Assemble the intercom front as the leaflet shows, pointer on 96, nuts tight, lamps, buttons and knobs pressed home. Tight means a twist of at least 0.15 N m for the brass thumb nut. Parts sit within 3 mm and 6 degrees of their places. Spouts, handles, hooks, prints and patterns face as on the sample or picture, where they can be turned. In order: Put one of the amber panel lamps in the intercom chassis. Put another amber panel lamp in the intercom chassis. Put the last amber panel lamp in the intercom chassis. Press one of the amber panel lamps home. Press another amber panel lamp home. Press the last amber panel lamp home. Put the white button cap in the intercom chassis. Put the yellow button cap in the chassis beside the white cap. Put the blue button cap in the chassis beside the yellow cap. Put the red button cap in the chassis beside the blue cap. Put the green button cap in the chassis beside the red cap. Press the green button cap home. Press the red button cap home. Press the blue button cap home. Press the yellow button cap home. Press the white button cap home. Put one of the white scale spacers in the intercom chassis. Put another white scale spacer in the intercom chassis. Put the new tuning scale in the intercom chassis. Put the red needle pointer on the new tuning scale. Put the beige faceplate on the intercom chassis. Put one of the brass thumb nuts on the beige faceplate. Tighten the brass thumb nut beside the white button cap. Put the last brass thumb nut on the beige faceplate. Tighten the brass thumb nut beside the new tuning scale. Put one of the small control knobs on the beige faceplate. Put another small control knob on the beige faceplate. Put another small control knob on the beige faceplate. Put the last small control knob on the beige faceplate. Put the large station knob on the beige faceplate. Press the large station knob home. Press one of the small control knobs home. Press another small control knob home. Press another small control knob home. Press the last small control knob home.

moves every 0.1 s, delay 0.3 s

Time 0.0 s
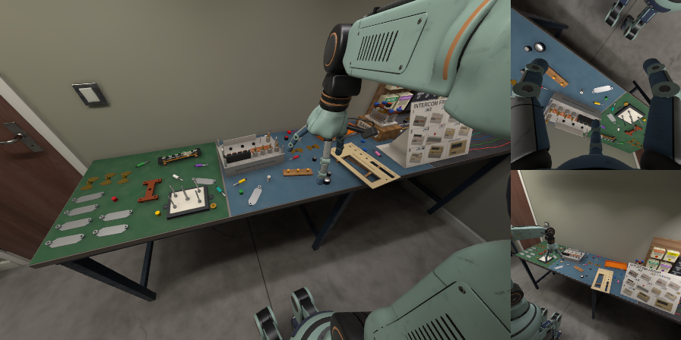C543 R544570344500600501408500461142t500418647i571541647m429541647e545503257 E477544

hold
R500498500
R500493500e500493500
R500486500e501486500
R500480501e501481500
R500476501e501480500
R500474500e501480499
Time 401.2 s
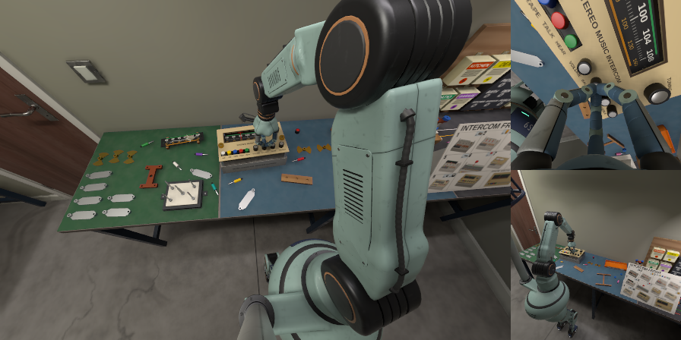C559 R512635368500600500574500567000t500494647i506504647m493504647e535519304 E495560

R485507498
R495512499
R500515500
R500515500t500505498i495496497m505497497
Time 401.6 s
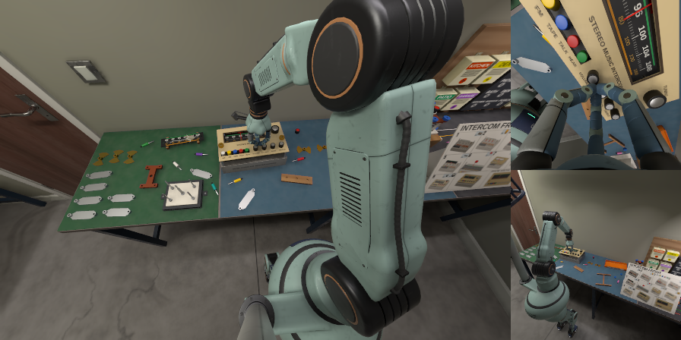C559 R504633367500600500574500567000t500494647i506504647m493504647e532519303 E495560

R501515499t500508496i491494495m509495495
hold
R501515500
hold
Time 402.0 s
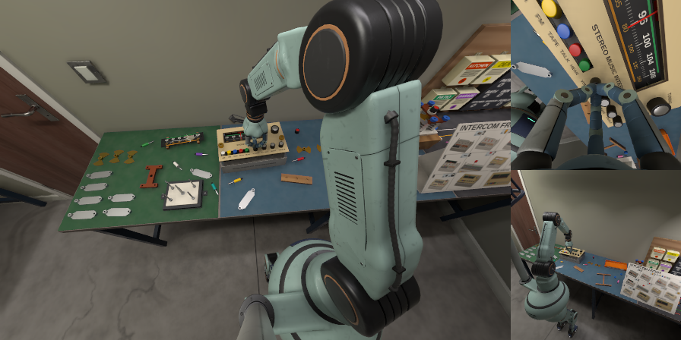C559 R502636368500600501574500567000t500494647i506504647m493504647e530521306 E495560

hold
R501513500
R501509500
R501502500
R501493500
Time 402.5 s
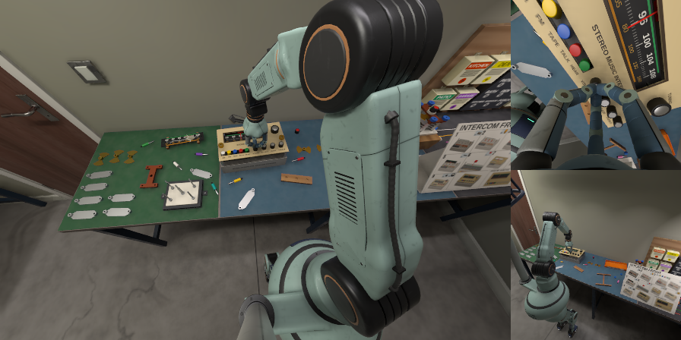C559 R502636368500600501574500567000t500494646i506504646m493504646e531521306 E495560

R500482500
R500473500
R500470500t500497499i501500498m499500498
R500469500t500476502i519510501m481511501
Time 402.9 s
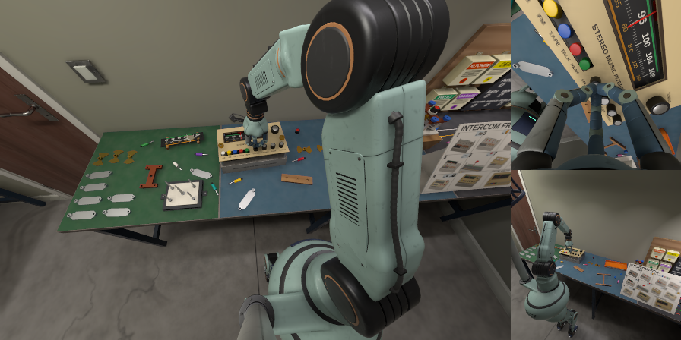C559 R502633367500600500574500567000t500494647i506504647m493504647e531520304 E495560

R500470500t500467500i532518500m469518500
R500470500t500467499i530517500m471517500
R500470500m482510499
R500471500t500492499
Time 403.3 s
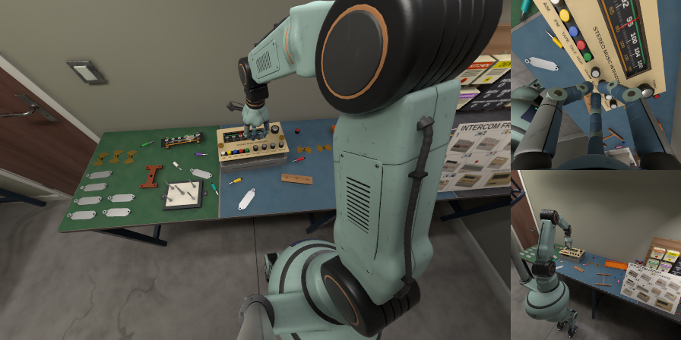C559 R502620367500600500574500567021t500480648i515509647m484509647e533515299 E495560

R499474501
R499479500
R500484500
R500490500
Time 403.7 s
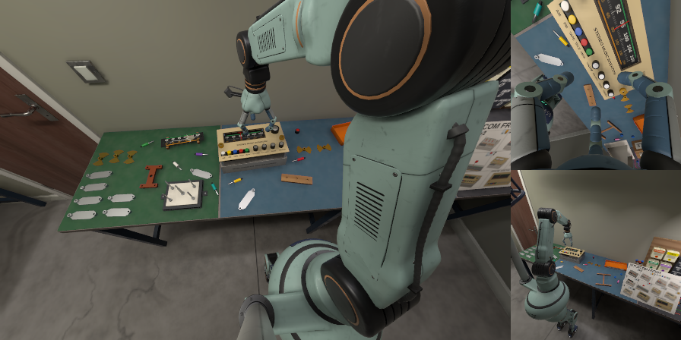C559 R502607367500600500574500567074t500455646i539523647m461522646e535512294 E495560

hold
hold
hold
R500500500
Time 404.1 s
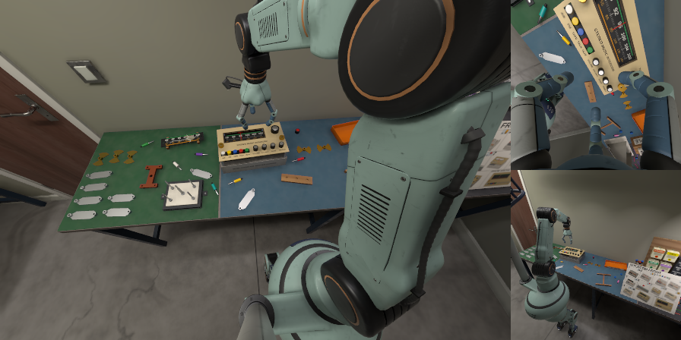C559 R502601367500600500574500567075t500455646i540523647m461523646e536511292 E495560

hold
hold
hold
hold
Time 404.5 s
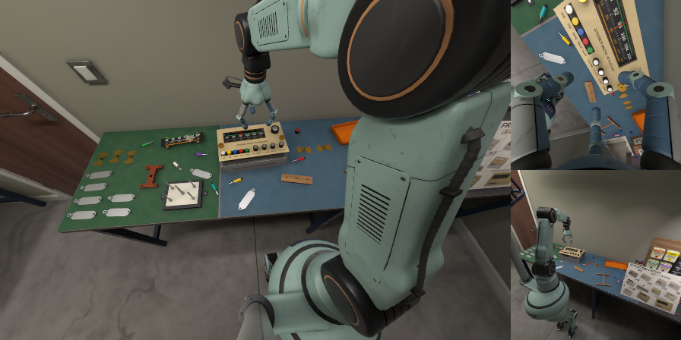C559 R502601367500600500574500567075t500455646i540523647m461523646e536511292 E495560

hold
hold
hold
hold
